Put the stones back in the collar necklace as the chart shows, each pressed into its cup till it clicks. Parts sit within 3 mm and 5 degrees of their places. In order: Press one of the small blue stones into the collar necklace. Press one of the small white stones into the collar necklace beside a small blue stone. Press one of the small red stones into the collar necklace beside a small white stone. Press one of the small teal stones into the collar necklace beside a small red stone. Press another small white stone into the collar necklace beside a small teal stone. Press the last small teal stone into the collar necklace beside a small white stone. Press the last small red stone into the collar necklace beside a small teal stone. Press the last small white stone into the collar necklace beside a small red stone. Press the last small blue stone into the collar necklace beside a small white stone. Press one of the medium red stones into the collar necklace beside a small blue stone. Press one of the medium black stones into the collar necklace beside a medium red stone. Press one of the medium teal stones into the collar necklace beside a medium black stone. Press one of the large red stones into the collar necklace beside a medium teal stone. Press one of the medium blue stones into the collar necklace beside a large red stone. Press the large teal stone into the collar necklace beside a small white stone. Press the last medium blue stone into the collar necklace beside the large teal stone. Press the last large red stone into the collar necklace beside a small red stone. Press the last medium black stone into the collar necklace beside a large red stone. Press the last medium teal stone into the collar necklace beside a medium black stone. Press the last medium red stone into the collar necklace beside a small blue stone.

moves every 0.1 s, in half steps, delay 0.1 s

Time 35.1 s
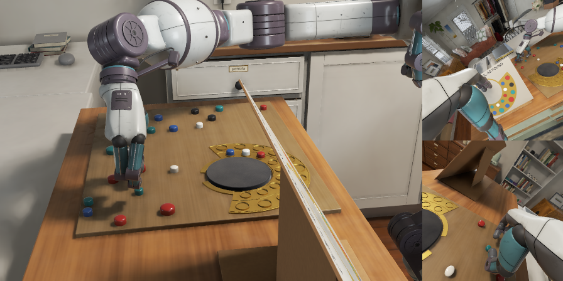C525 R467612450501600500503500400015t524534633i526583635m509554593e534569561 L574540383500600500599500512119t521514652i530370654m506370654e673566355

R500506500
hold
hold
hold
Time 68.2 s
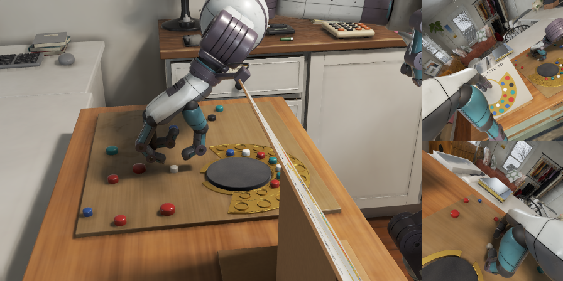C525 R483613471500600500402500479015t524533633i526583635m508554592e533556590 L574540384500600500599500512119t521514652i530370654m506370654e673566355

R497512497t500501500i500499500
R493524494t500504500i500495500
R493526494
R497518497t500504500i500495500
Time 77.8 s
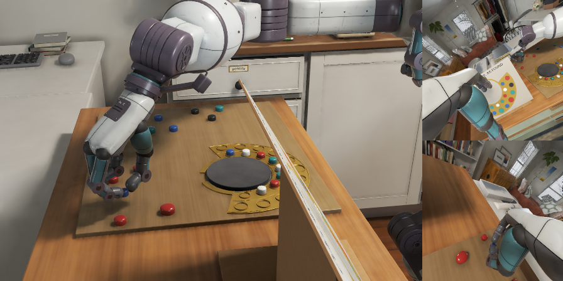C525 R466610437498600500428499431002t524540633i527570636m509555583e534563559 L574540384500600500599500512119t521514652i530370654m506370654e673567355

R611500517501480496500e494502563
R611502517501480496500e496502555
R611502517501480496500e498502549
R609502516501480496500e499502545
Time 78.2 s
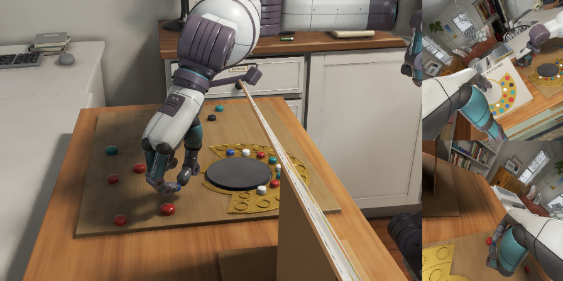C525 R488610440498600500438499422002t524540633i527570636m509555579e533563572 L574540383500600500599500512119t521514652i530370654m506370654e673567355

R608502516501480496500e499504537
R593502514501482496500e500504533
R576504511501486496500e500504523
R546512506501490498500e500506515
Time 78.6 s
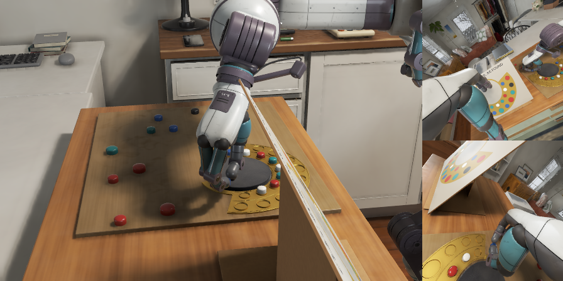C525 R508611443499600500449499414002t524540633i527570636m509555579e532564580 L574540384500600500599500512119t521514652i530370654m506370654e673567355

R522518502
R506518500
R500512500
R500506500501500498500
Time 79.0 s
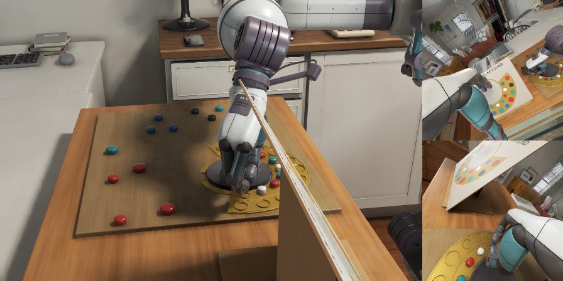C525 R515613444499600500452499412002t524540633i527570636m509555579e532565582 L574540384500600500599500512119t521514652i530370654m506370654e673567355

hold
hold
hold
R501506498t501507497i502492496m500501500
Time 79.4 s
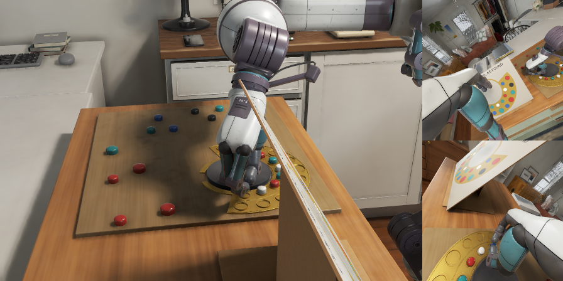C525 R515614444500600500452500412002t524540633i527570636m509555579e532565582 L574540384500600500599500512119t521514652i530370654m506370654e673567355

R501512496t501512495i502488494m500501501
R501516498t502516493i503485491
R500514500i503484491m500500499
R500518500t501513495i502487493
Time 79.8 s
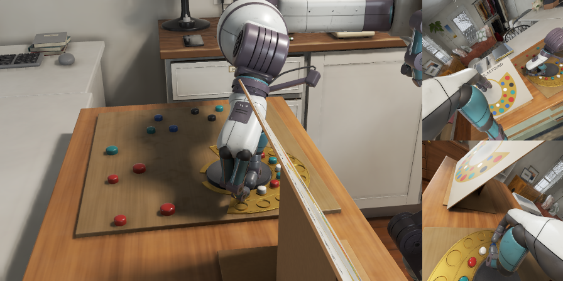C525 R515616444500600500452500412002t524541634i527570636m509556580e532567581 L574540383500600500599500512119t521514652i530370654m506370654e673567355

R500522500t501509496i502491495m500500498
R500528500t501510496i502490495
R500528500t501512495i502489494
R500516500t502513495i502487494
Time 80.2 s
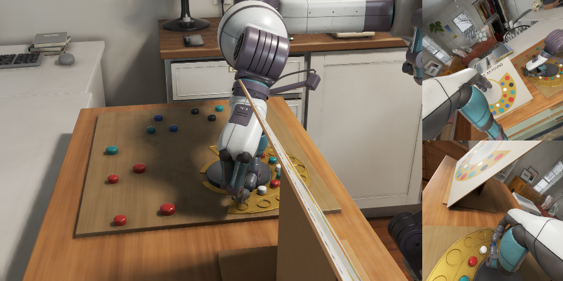C525 R515617444499600499452499412002t524540633i528570636m509556578e532568582 L575540384499600500599501512119t521514652i530370654m506370654e673567355

R500504500t502515495i502486493
R500502500t502516494i503484492
R500502500t502517493i503484491
Rt503517492
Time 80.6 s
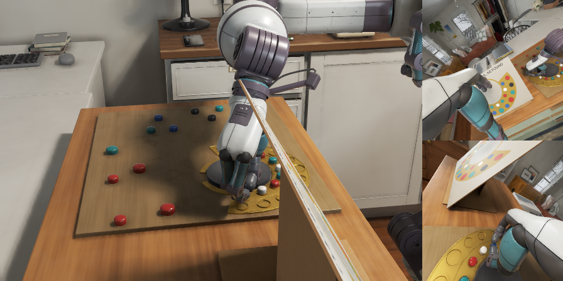C525 R515617444500600500452500412002t524541634i528570637m509556578e532568581 L574540383500600500599500512119t521514652i530370654m506370654e673567355

hold
hold
R498500499t502508497i496492495
R499494498t501497501i502508505
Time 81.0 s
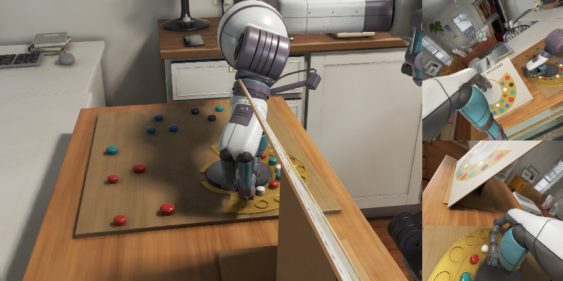C525 R515617444500600500452500412000t523545632i531559631m509556578e532568582 L574540384500600500599500512119t521514652i530370654m506370654e673567355

R499482498t501494501i501513505m500499505e500484500
R494472498t501492502i499515504m500499507e501478498
R473464508500496500500t501490501i496513500m500500507e501480504
R446464517500492500500t500490501i496511499m500500508e500488506
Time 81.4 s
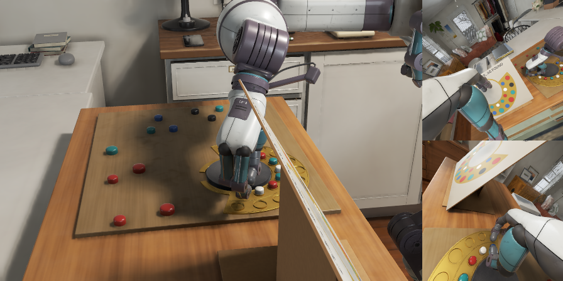C525 R514613444500600500453500412005t524539634i531574636m509555584e532566582 L574540383500600500599500512119t521514652i530370654m506370654e673567355

R412474527500490500500t500491499i496510499m500500507e500500515
R393488530498488499500t500496499i497506500m500499506e499510510
R382498533500486500500t500500499e499516502
R381498535500486500500t500502500e500516494
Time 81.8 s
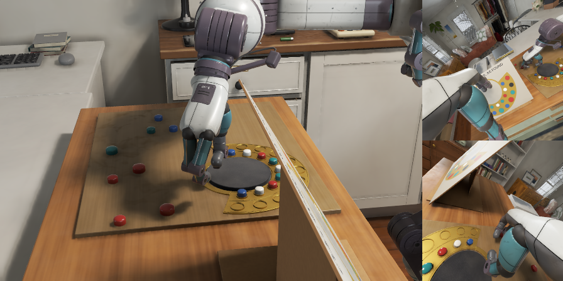C525 R497609449500600500460500408020t524529633i526585635m509554592e532565583 L574540384500600500599500512119t521514652i530370654m506370654e673567355

R383498536499486502500e500516485
R383500536499488502500e500514477
R382500533499488502500e499512463
R384502534500488500500e500508451
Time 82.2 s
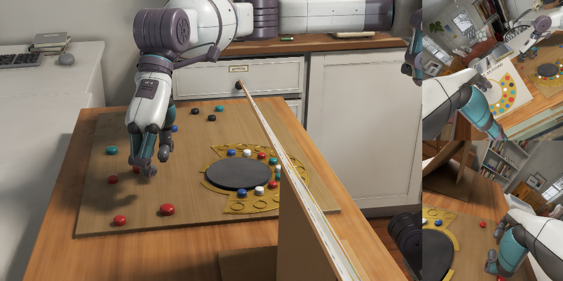C525 R473609456500600500469500405018t524531633i526585635m509554592e532568581 L574540384500600500599500512119t521514652i530370654m506370654e673566355

R400502528499488502500e501504447
R422508523499490502500e502502451
R455514513
R480520505501498502500
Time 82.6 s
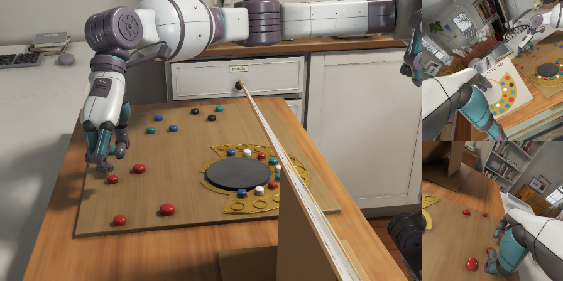C525 R455610461501600499477499403018t524531633i526585635m509554592e533570570 L574540383500600500599500512119t521514652i530370654m506370654e673566355

R496518501
R500512500
hold
hold
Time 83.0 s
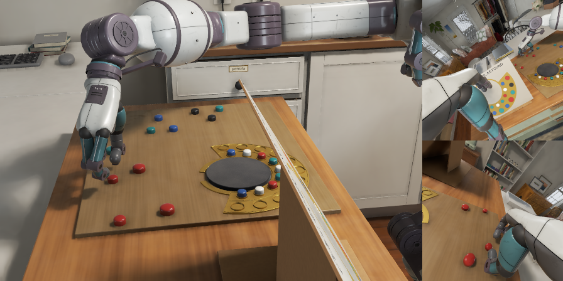C525 R453613462500600500477500403018t524531633i526585635m509554592e533571568 L574540384500600500599500512119t521514652i530370654m506370654e673567355

hold
R503514497t500503500i500497500
R508528494t500505500i500495500
R507532496i500495500
R502518499i500495500
